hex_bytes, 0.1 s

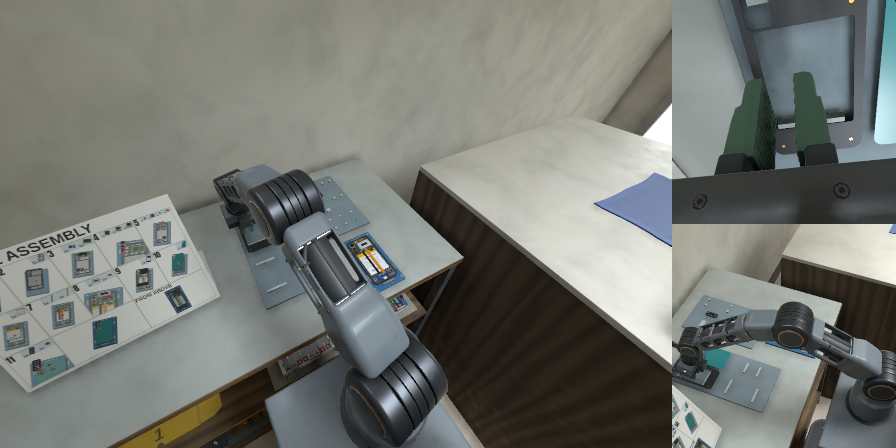R -283 636 583, -8 99 15, 88 0 48, 16. Base. Head -29 47. Camera 691, 0 73 68, 100 0 0

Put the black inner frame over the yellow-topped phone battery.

8257B5847800800800D46800800800800800
